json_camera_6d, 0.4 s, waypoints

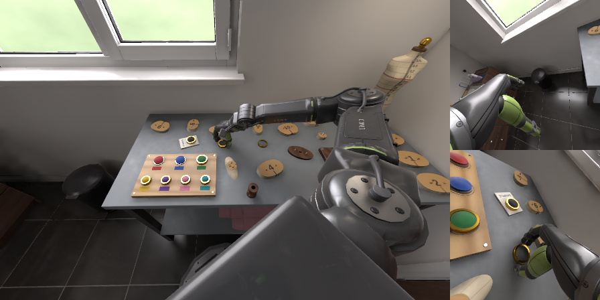R -10 -36 702, 0 65 76, -72 -52 45, 53, tips 15 13 124, 24 81 126, 6 81 125, -10 40 66, -21 39 60. L -573 97 132, 0 65 76, 57 62 -53, 96, tips 15 12 123, 21 -106 124, 4 -106 125, -13 -107 122, -28 -104 102. Base. Head -35 49. Camera 525, 0 -65 -76
{"right": {"position": [-0.010, -0.036, 0.702], "rotation": [-0.694, 0.545, -0.471, -0.720, -0.525, 0.454], "gripper": 0.053, "thumb": [0.015, 0.013, 0.124], "index": [0.024, 0.081, 0.126], "middle": [0.006, 0.081, 0.125], "ring": [-0.010, 0.040, 0.066], "little": [-0.021, 0.039, 0.060]}, "left": {"position": [-0.573, 0.097, 0.132], "rotation": [0.819, -0.436, 0.374, 0.574, 0.620, -0.535], "gripper": 0.096, "thumb": [0.015, 0.012, 0.123], "index": [0.021, -0.106, 0.124], "middle": [0.004, -0.106, 0.125], "ring": [-0.013, -0.107, 0.122], "little": [-0.028, -0.104, 0.102]}, "base": [0.000, 0.000, 0.000], "head": [-0.611, 0.860]}

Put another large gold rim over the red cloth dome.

{"right": {"position": [-0.009, -0.034, 0.704], "rotation": [-0.695, 0.545, -0.470, -0.719, -0.527, 0.453], "gripper": 0.047, "thumb": [0.015, 0.018, 0.124], "index": [0.024, 0.075, 0.126], "middle": [0.006, 0.076, 0.125], "ring": [-0.010, 0.040, 0.065], "little": [-0.022, 0.040, 0.059]}, "left": {"position": [-0.573, 0.097, 0.132], "rotation": [0.819, -0.436, 0.374, 0.574, 0.621, -0.534], "gripper": 0.096, "thumb": [0.015, 0.012, 0.123], "index": [0.021, -0.106, 0.124], "middle": [0.004, -0.106, 0.125], "ring": [-0.013, -0.107, 0.122], "little": [-0.028, -0.104, 0.102]}, "base": [0.000, 0.000, 0.001], "head": [-0.611, 0.860]}
